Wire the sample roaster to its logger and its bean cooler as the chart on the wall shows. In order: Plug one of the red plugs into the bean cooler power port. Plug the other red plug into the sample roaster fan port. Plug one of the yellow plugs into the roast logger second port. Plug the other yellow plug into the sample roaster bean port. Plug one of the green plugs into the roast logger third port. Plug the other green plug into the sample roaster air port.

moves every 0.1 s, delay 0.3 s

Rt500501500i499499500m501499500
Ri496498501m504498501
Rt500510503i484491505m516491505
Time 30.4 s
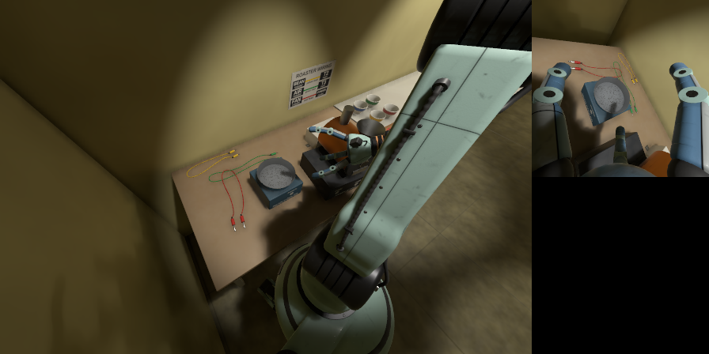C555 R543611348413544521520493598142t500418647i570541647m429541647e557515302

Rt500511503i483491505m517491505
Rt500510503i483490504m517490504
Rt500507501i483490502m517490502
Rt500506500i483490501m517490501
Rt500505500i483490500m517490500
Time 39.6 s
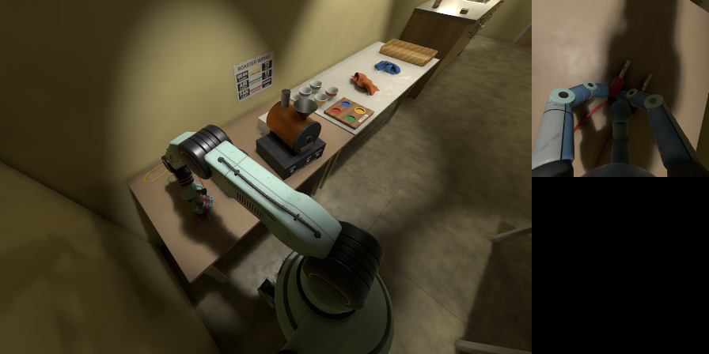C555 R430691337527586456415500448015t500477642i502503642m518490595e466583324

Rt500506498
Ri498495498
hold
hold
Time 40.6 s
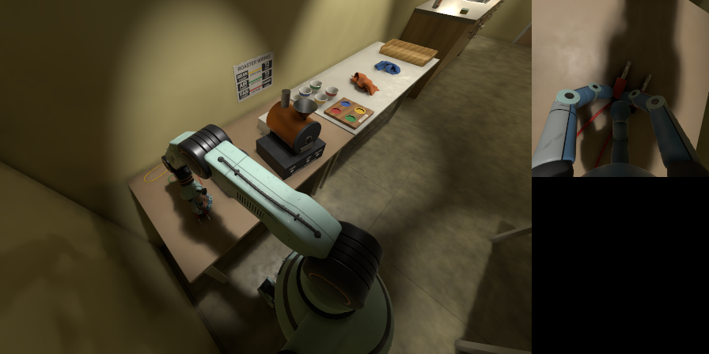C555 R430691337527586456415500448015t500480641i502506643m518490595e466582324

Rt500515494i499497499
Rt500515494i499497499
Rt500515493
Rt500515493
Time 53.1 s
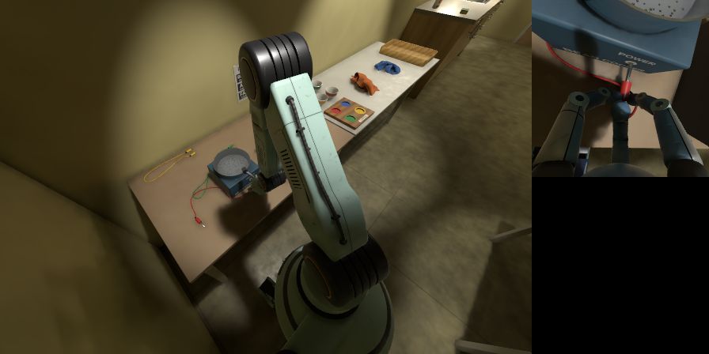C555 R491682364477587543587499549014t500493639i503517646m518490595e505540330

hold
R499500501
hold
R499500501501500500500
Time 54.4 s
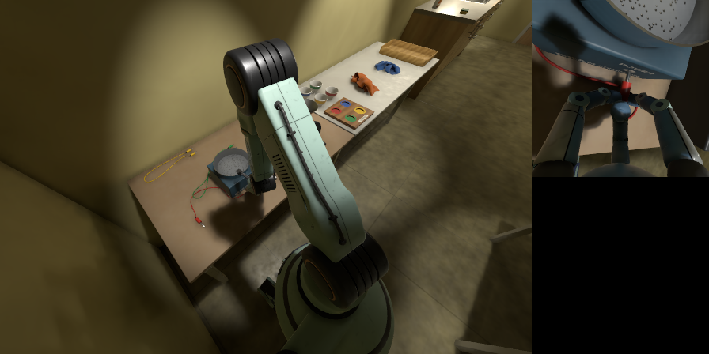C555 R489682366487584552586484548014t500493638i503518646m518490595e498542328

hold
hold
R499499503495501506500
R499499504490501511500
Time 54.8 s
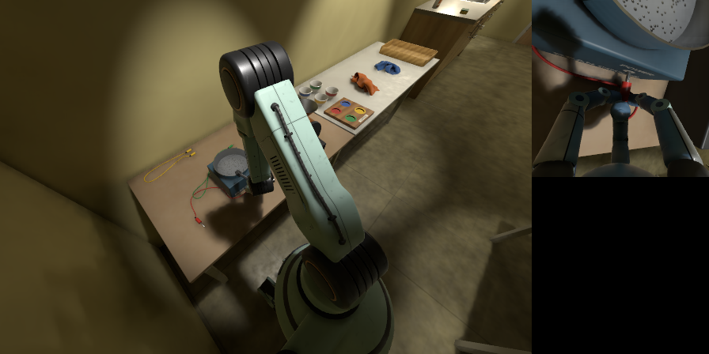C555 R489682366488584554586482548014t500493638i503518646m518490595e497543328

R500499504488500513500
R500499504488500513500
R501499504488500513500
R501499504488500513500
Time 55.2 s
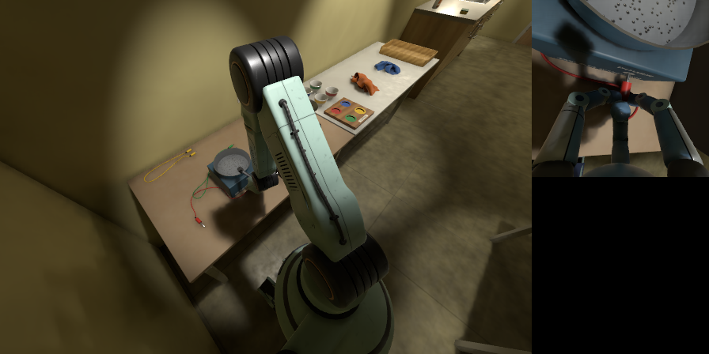C555 R488682366477587544588499548014t500493639i503518646m518490595e503541330

R500499505488500513500
R500499504489500512500
R500500503493500508500
hold
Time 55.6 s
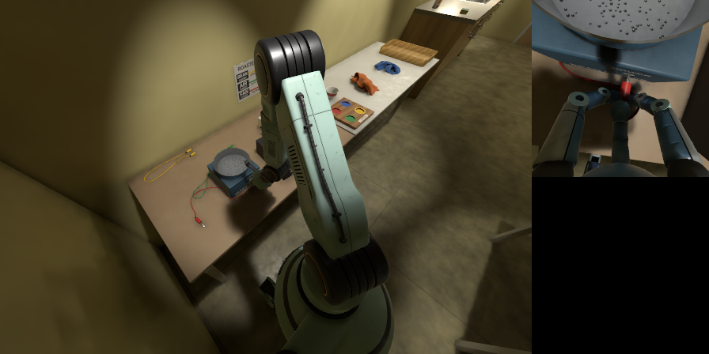C555 R488681367461588528585524546014t500493639i503518646m518490595e513541335

hold
hold
R498500502505500495500
R497500502510500490500
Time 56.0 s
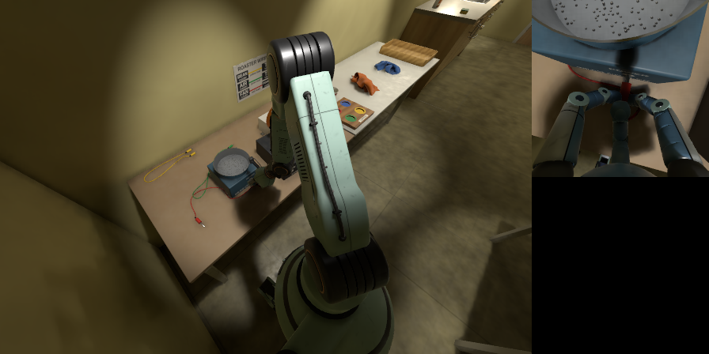C555 R489681367455586522584532545014t500493639i502518645m518490595e516542337

R496500501512500488500
R496501501512500487500
R496501501512500487500
R496501501513500487500
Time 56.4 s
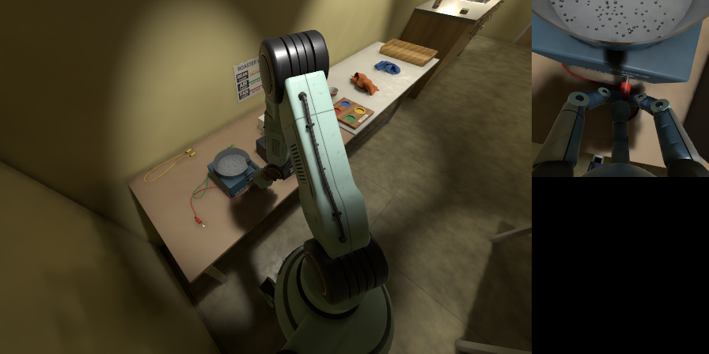C555 R488681367465588533586517548014t500493638i502518645m518490595e510540333

R497501501513500487500
R498501501511500488500
R498500502502500497500
R499500504493500507500
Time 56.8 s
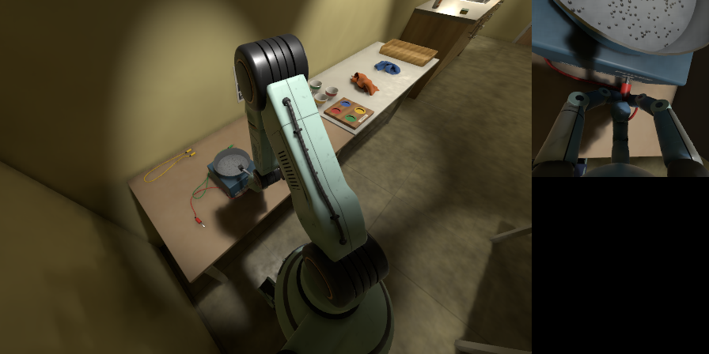C555 R487682367483585550587489548014t500494638i502518645m518490595e501541329

R500499505490501512500
R500499505489501513500
R500499505488500513500
R500499505488500513500
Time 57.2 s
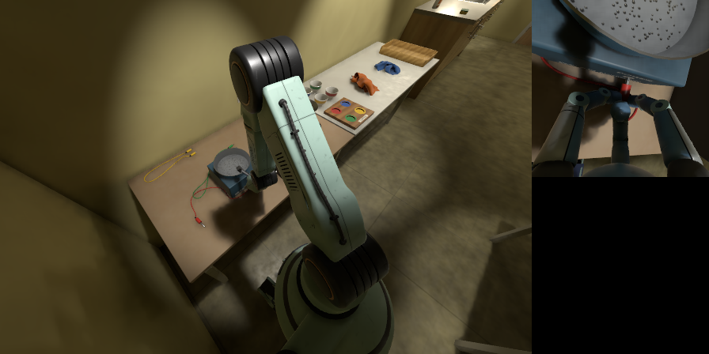C555 R487681367477587544588498548014t500494638i501518645m518490595e503541330

R500500505488500513500
R500500504489500512500
R500500503492500508500
hold
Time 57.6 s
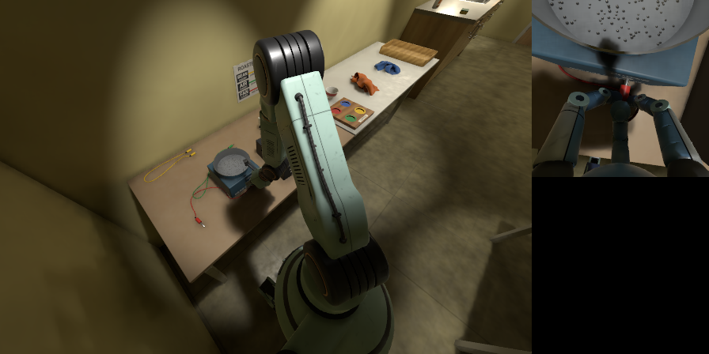C555 R487681368459587527585526546013t500494638i501518644m518490595e512541334

Rt500496501i500487498
Rt500493501i500490499
Rt500493500i496487496
Rt500493500i494486494
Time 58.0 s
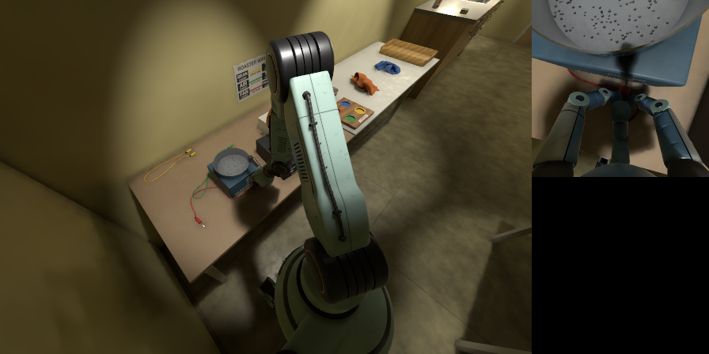C555 R488681369455587522584532544013t500494638i501517644m518490595e516542336

Rt500493500
Rt500492501i495486494
Rt500492501i495486494
Rt500491501
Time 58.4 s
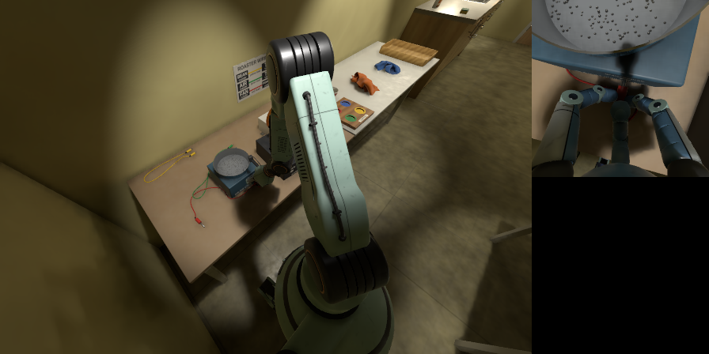C555 R488681369455586523584532544017t500485638i498514643m518490595e516542336

Rt500491501
Rt500491500i495487494
Rt500491500
hold
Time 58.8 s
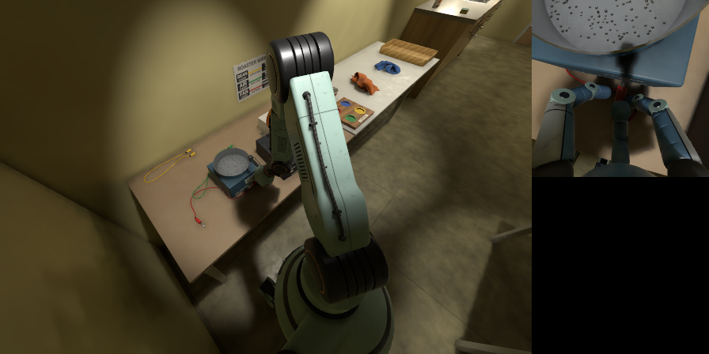C555 R488681369455586523584532544024t500474640i498514642m518490595e516542336

hold
R505503504504498503500t500498501
R512506510507496506500
R511505506508495506500
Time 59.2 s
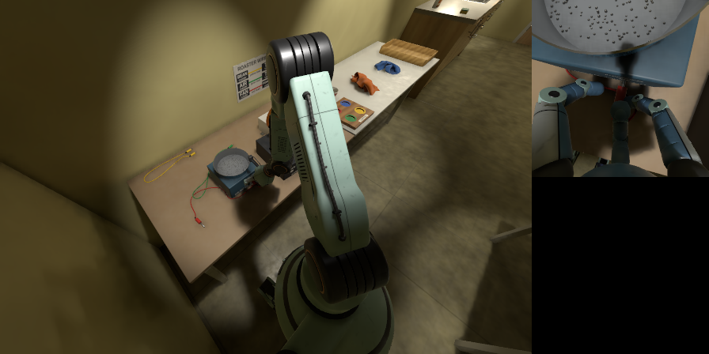C555 R488681369455586523584532544030t500465640i498513642m518490595e516542336

R506502499509495506500i497496497
R504502496509495506500
R504502495509495506500t500501500
R505503494509495507500i500499500
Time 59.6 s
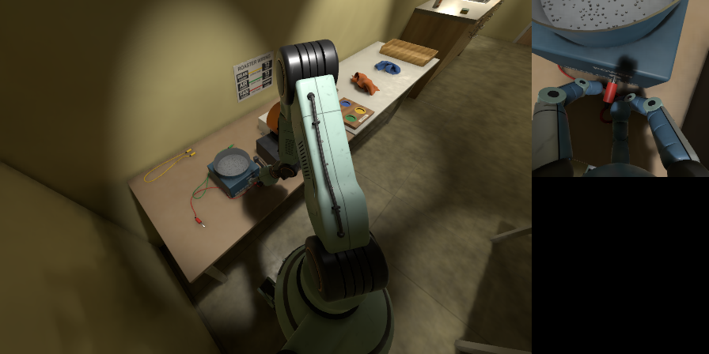C555 R492683371446579529577533554026t500464641i494501637m518490595e521547342

R505503493508495506500
R502501494505497504500
R498499495502499501500
hold
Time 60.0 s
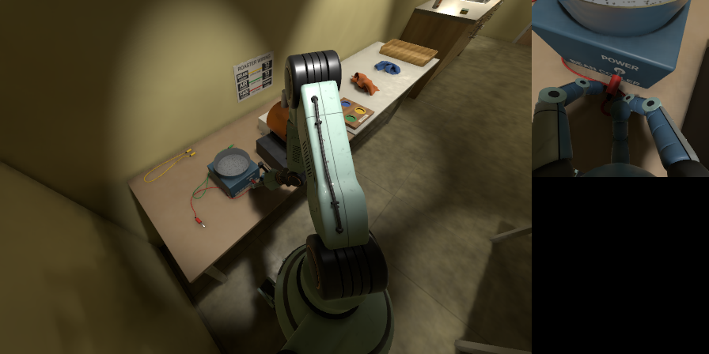C555 R493683369437570534570532564026t500465641i493500636m518490595e526553347

hold
hold
R503500502
R506499504
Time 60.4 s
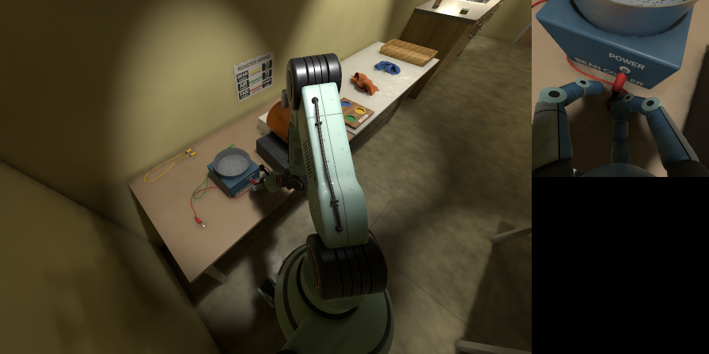C555 R493683368436569535569531565026t500465641i493500636m518490595e526554347

R507499505
R507500504
R505500503
hold
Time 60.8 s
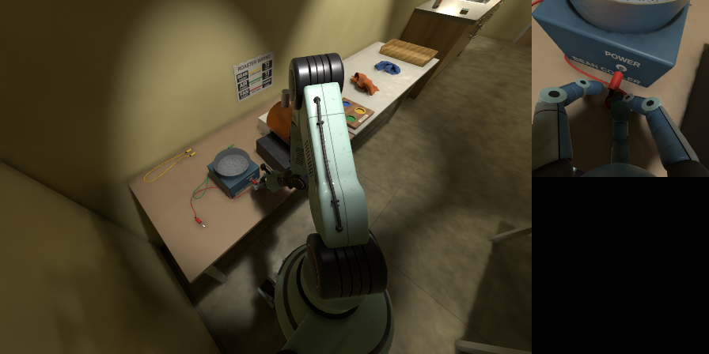C555 R495683369436569535569531565026t500465641i493499636m518490595e528553347

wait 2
Ri504496501
Ri506500504
Ri506503505
hold
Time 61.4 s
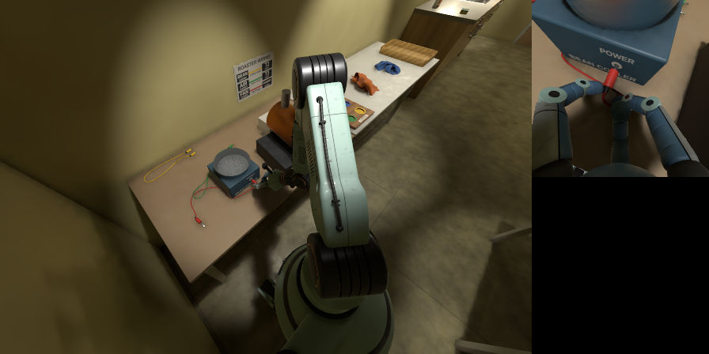C555 R496683370436569535569531565025t500465641i494498636m518490595e529553347

Ri502503502
hold
hold
hold
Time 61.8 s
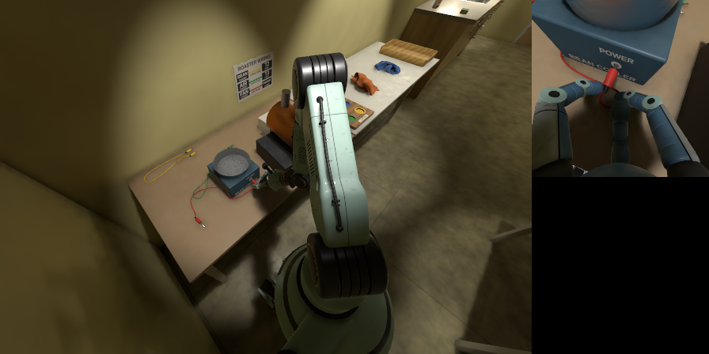C555 R496683370436569535569531565021t500465641i500500641m518490595e529553347

hold
R496502498
R493503497
R493502497
R495500497
R497499497
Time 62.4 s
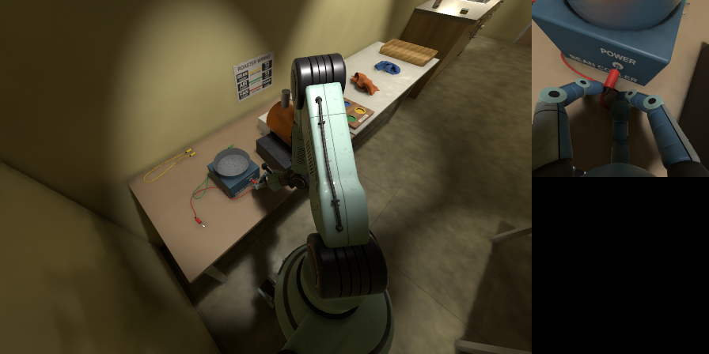C555 R495683369436569535569531565021t500465641i500500641m518490595e528554347

R498498497
hold
Ri501500500
Ri502500500
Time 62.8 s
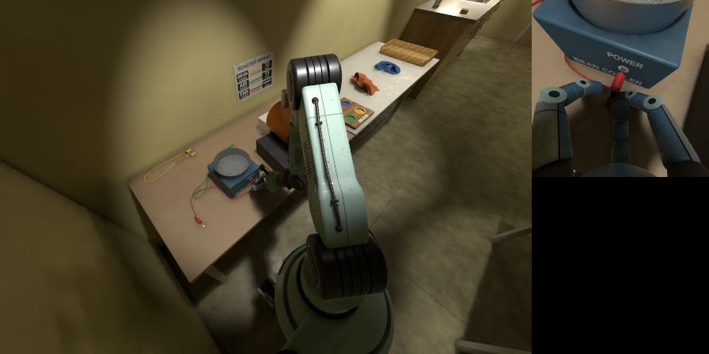C555 R493683368436569535569531565021t500465641i500500641m518490595e526554347

hold
Rt500499500i502500501
Rt500517499i502499501
Rt500509505i502499502
Rt500510504i502498502
Rt500512502i501498502
R499500500t500515499i501498501
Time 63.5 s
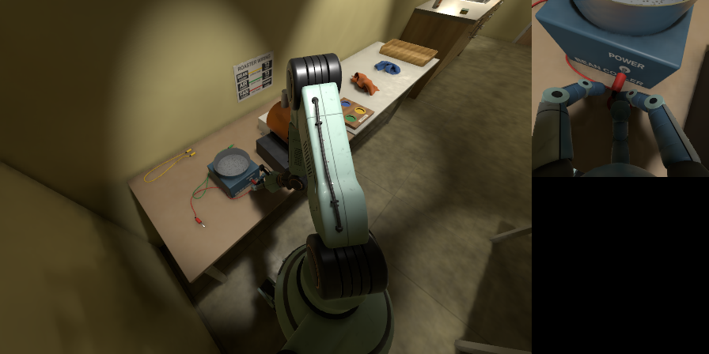C555 R493683368436569535569531565015t500475642i501501641m518490595e526553347

Rt500518495i501498500
Rt500521491i502495498
Rt500521491i503493497
Rt500521490i505490497
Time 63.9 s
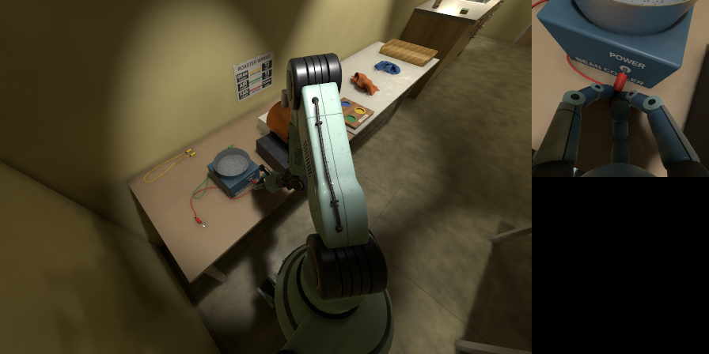C555 R493683368436569535569531565011t500483646i500503643m518490595e526553347

Rt500521490i503488496
Rt500521490i501487495
hold
R500501504502500499500
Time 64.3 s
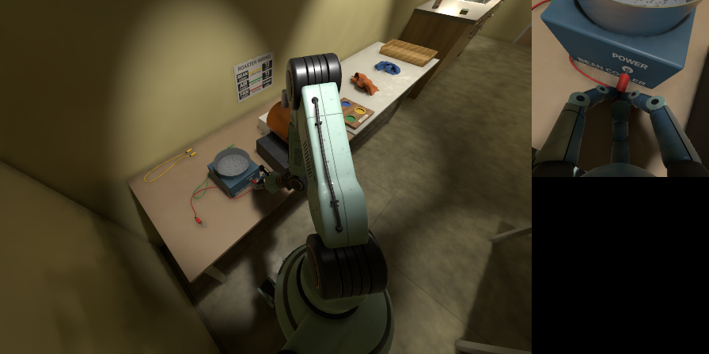C555 R493683367436569534569531565009t500488646i501505641m518490595e526553347

R498501504505500495500
R496500503509501491500
R495500501511501489500
R494500501511500489500t500510495i500493501
R494500501511500489500t500513493i499486499
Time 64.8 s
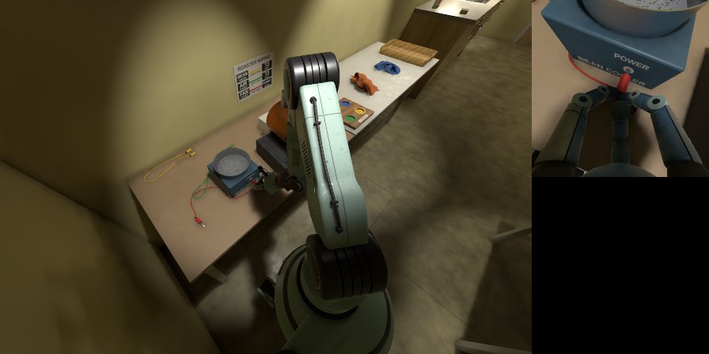C555 R492682367441570539571522567008t500489646i501506641m518490595e522552346

R494501502511500489500t500514493
R495501502511500489500t500517491i499486499
R495502503511500488500t500519490i498485498
R495502504511500488500t500519490i497485496
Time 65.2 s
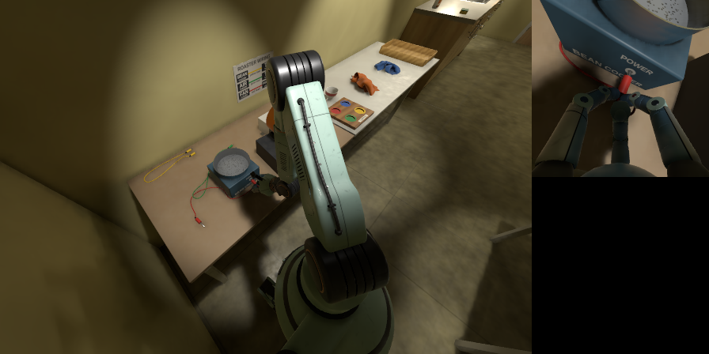C555 R491682366454572552572497569009t500491646i499507642m518490595e513551343

R496502504510501490500
R496502505502501498500
R497502506495500507500
R498501508491500511500
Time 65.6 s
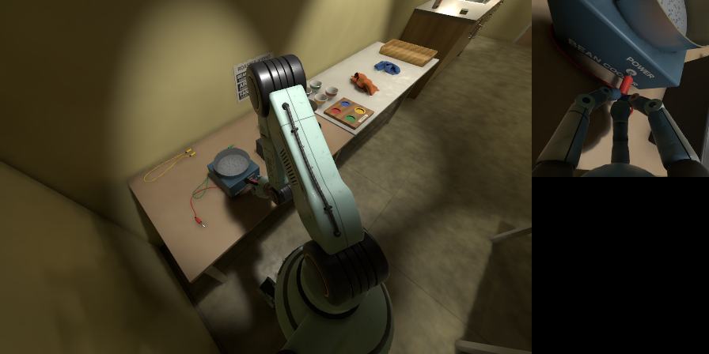C555 R491682366464570561571478567009t500492646i497509644m518490595e504553340

R498501508490501511500
R497501507490501511500
R497501507490500512500t500501498i506489498
R497501507490500512500t500499499i508490499
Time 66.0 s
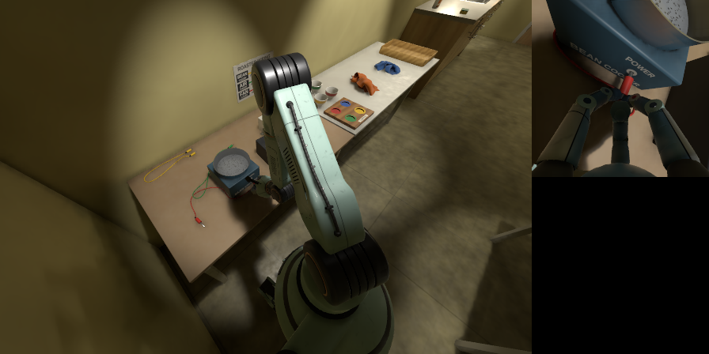C555 R490682366455572553572495569009t500493646i497510644m518490595e510551342

R497501507490500512500t500497499i508491499
R497501507490500512500t500500499i506490498
R496501506490500511500t500504497i504489497
R496500505494500507500t500509495i503488498
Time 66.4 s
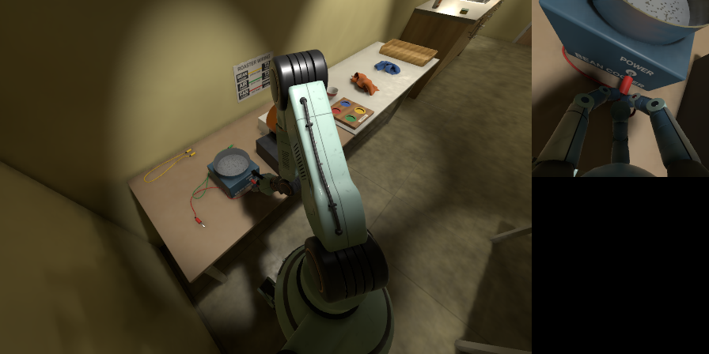C555 R490682366443571541571517568010t500490645i498509641m518490595e519551344

hold
hold
Rt500512493i503489502
R496500504501500500500t500516491i500486500
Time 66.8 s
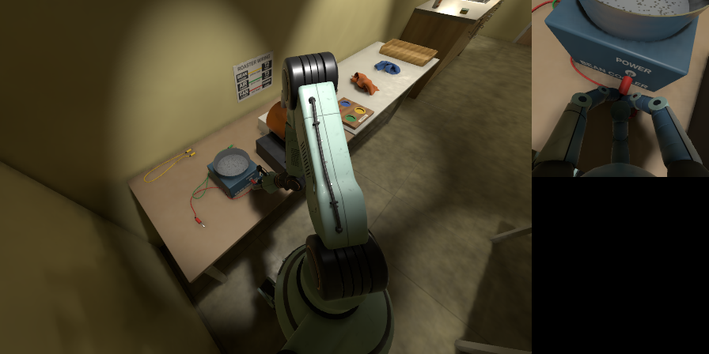C555 R490682366436569535569531566009t500491644i499508640m518490595e523553346

R496500503505500496500t500520489i499486500
R496501503509501491500t500520489
R496501502511501489500t500520489i498485498
R497501502511500489500t500520488i497485495
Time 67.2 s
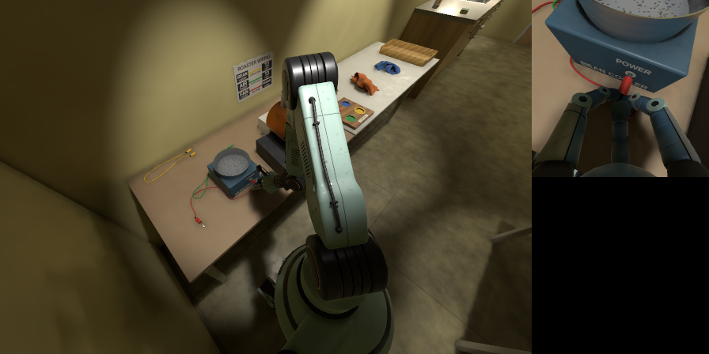C555 R490682367438569536569527566009t500492644i497509642m518490595e522552346

R498501503510500489500
R498501503511500489500
R498501503511501488500
R499502503511501488500
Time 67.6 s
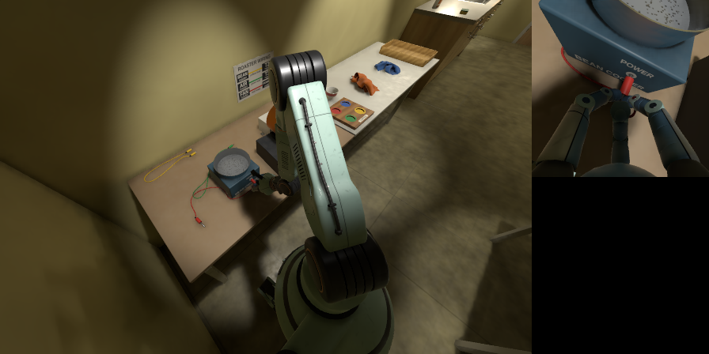C555 R490682367449572547572506569009t500494645i497511644m518490595e515551343

R499501503511501489500
R499501503510501491500
R499501504503501498500
R500501505494501506500
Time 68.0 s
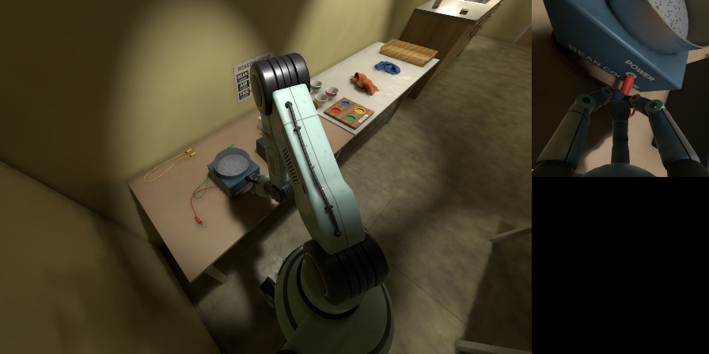C555 R490682367461571558571483568009t500494645i497511643m518490595e506552340

R501500505491501510500
R500500505490501511500
R499501505490501511500
R500500505490500512500
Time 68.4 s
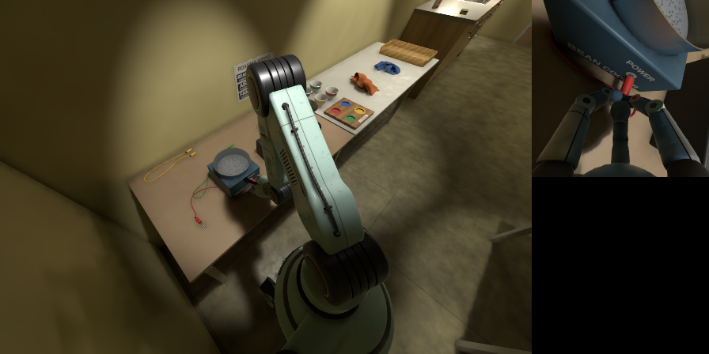C555 R490682367458572556572489569009t500494645i497511643m518490595e508552341

R500500505490500512500
R500501505490501512500
R499501505490501511500
R499500505490500511500
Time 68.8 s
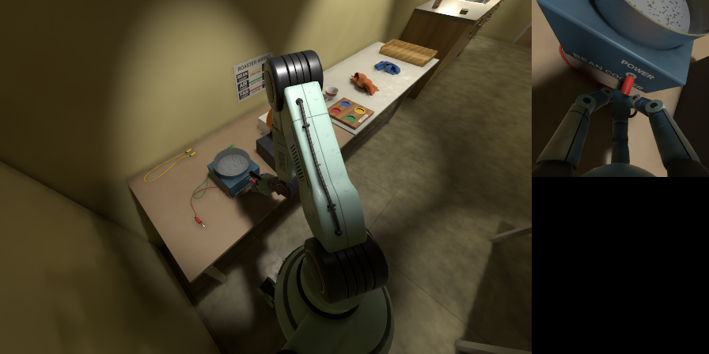C555 R490682367446572544572512569009t500495644i497511643m518490595e517551344

R499500505494500507500
hold
R499501504
hold
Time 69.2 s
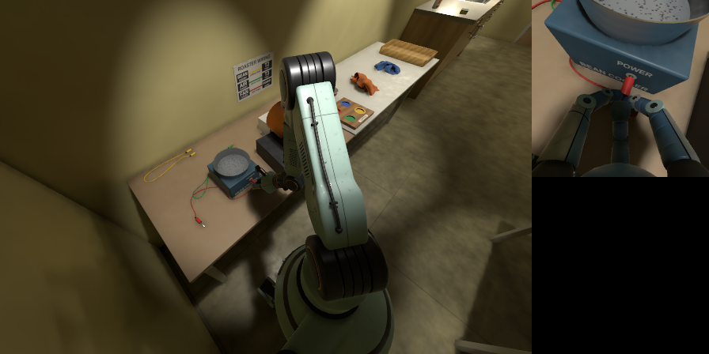C555 R490682367436569535569530566009t500495644i497512643m518490595e523553346

hold
R498501504504501496500
R497501504509501491500
R497501504511501489500
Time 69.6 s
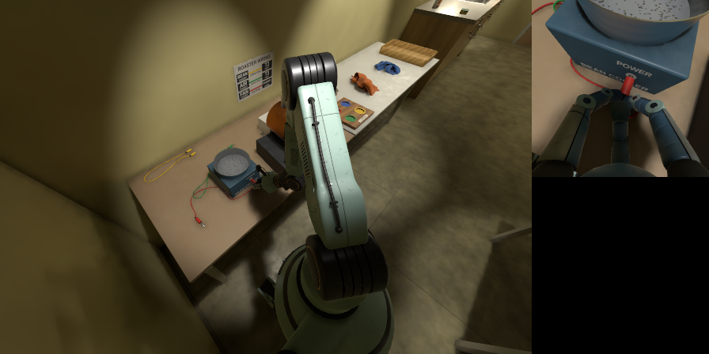C555 R490682367436569535569531566009t500495644i497512643m518490595e523553346

R498501504511501489500
R498501504511501489500
R498501504511501488500
R498501504511501488500
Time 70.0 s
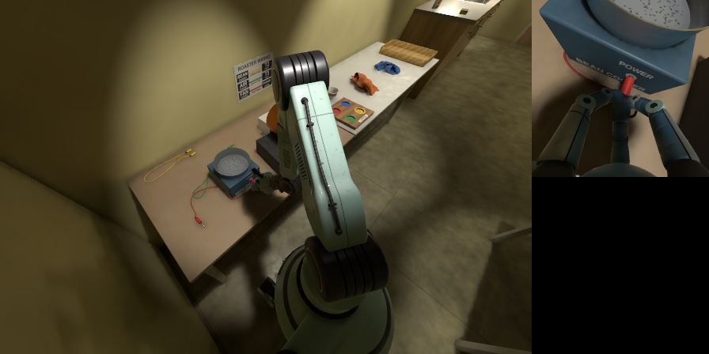C555 R489682367446571545572511569009t500495644i496512643m518490595e516551344

R498501504511501489500
R498501505511500489500
R498501505511500489500
R499501505507501493500
